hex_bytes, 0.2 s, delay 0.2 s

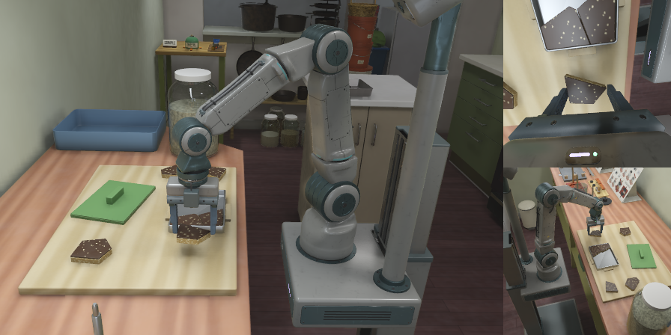R -112 562 889, 1 100 -1, 100 -1 0, 75. Base. Camera 649, 1 41 91, 100 -3 0

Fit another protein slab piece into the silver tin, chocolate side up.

96D8218047FA7FF3E855A800800800
